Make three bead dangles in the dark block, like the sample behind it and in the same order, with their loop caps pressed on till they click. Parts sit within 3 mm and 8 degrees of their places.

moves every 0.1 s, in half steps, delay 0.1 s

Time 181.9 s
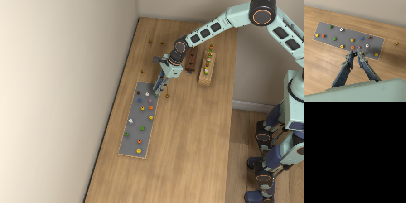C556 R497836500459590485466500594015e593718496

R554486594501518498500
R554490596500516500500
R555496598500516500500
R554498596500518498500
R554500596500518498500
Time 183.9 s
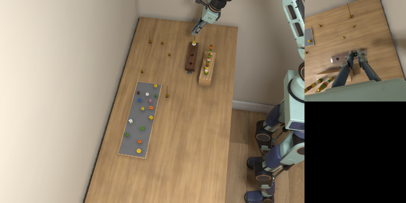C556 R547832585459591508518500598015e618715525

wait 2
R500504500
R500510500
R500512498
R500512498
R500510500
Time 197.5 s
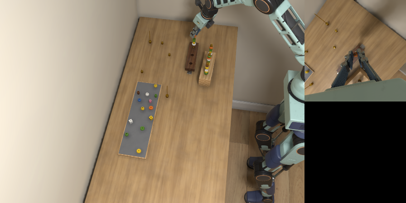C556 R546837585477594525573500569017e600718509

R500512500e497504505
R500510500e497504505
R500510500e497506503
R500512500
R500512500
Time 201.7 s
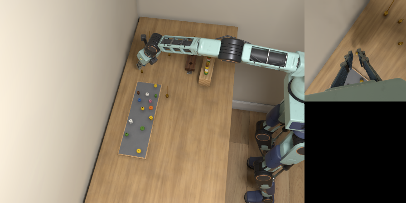C556 R476852547474591533578500562020e568760484

R499538502
R500532498
R500520500
R500512500
hold
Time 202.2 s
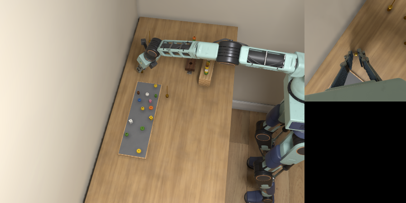C556 R475860548474591533578500562020e567766486

hold
R500498500
hold
hold
R500500500500500500480
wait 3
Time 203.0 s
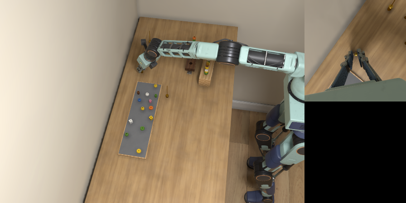C556 R475860548474591533578500563014e567767486

hold
hold
hold
hold
hold
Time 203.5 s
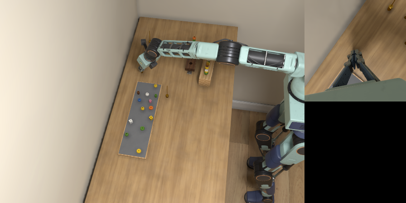C556 R475860548474591533578500563000e567767486

hold
R502476501500502500500
R507452504500504500500
R528442514500510500500e508452482
R552450527500518500500
R573460540500526500500
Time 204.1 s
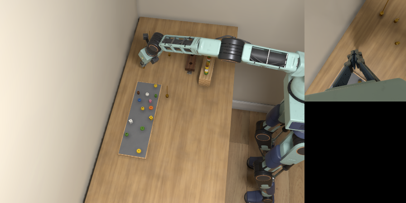C556 R480851550475591534581500558000e568760484

R590466548500532498500
R597472553500534498500
R597472551500534498500
R597472551500534498500
R599472552501536498500
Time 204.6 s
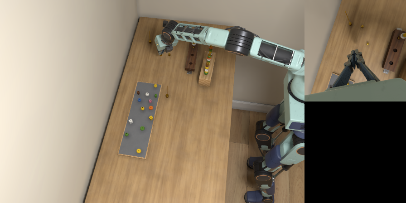C556 R504842563486591540595501532000e573745480

R599474552501536498500
R597474551500534498500e510478500
R595472551500534498500
R595472551500534498500
R587476547500530498500
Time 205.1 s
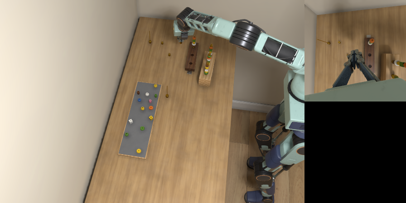C556 R531834576500591542600500500000e576737480

R575480539500526500500
R557486529502520500500
R535492518501512498500
R516496508500506498500
hold
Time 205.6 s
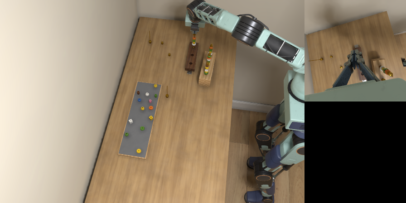C556 R546830584508591542598500482000e579733483

R500500500
hold
hold
R500504502
R500508502
R499512502
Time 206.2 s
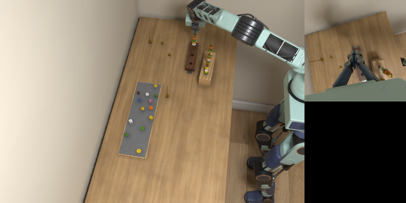C556 R547830585508591541598500481000e579733484

R500512502
R500510502
R500508500
R500506500
R500508500
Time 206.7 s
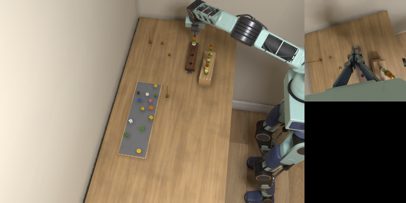C556 R547833585508591541598500481000e578735484

R500510500
R500510500
hold
R500500500
R500500500
hold
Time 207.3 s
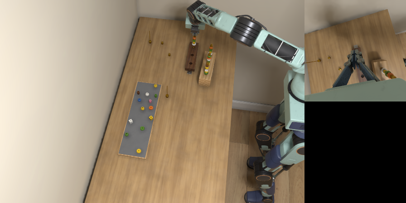C556 R547834585508591541598500481000e578735485

hold
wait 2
R500506500
R500512500
R500518498
R501524498
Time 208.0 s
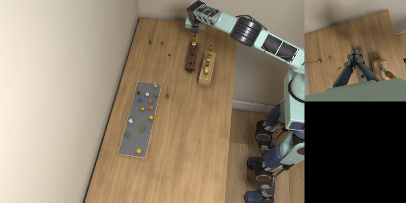C556 R547835585508591542598500481000e577736485

R501530498
R501534498
R501534498
hold
hold
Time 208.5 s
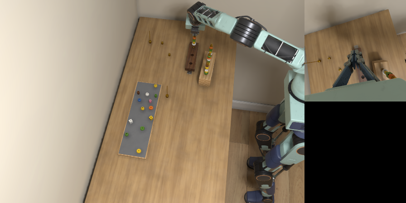C556 R547835586507590543598501482000e577736485

R501522496
R501514496
R501506498
R501500498
R500498498
hold
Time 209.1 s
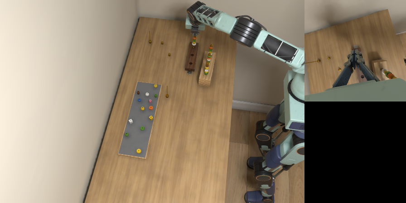C556 R547835585508591542598500481000e577736484

hold
hold
R500500500500500500510
hold
hold
hold
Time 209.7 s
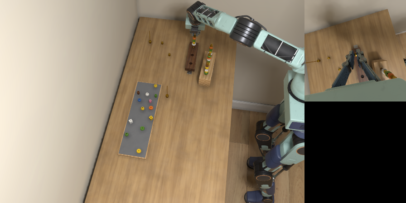C556 R547835585508591542598500481016e577736484

hold
hold
R496476501500498500500
R490456502500496500500
R477454506502488500500
R459468510504478499500
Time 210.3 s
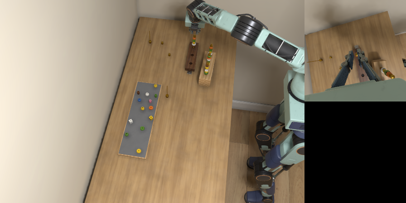C556 R546830585507591542599500483016e579733484

R444488514504470501500
R434502518506464501500
R432510518506462501500
R430514517507462502500
R430512517507462502500
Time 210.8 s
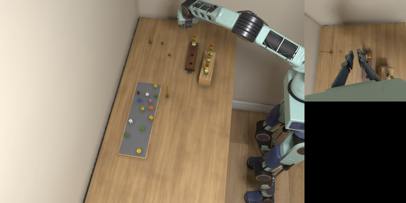C556 R531827589495589546599499511016e579733489

R432512518507462502506
R430514517507462502500
R430514517505462505500
R428514517505462505500
R432512518505462505500
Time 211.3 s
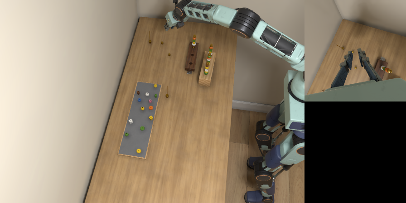C556 R512831594477586546589499545022e579738499

R432514517505462505500
R432512518505462505500
R438512515503466505500
R446510515503470505500
R459508510503478505500
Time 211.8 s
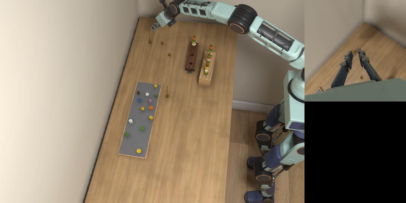C556 R494835598460583539569499572022e581747514

R475506506501486504500
R488502503500492502500
hold
hold
hold
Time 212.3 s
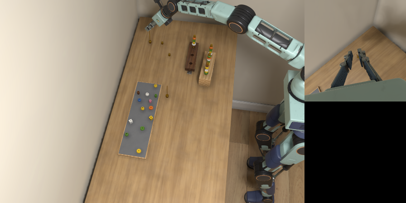C556 R487836600454582534560500580022e582753520

R500518502
R501538504
R499556504
R499554502
R500546500
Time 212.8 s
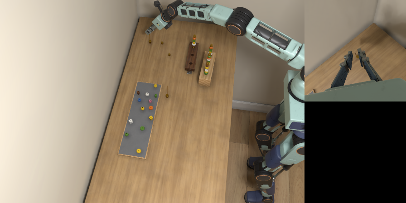C556 R487845601454582534560500580022e581757521

R500530500
R500512500
hold
hold
hold
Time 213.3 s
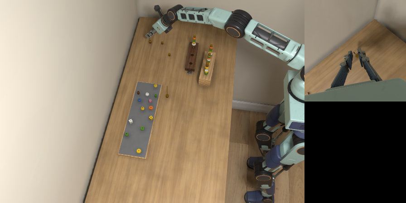C556 R487850601454582535560500580022e581761522

R500502500500500500478
hold
hold
hold
hold
hold
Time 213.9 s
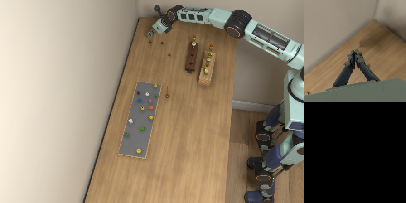C556 R487850601454582535560500580002e581761522

hold
hold
R509480496500504500500
R520462489498510500500
R538452476500520500500e494428448
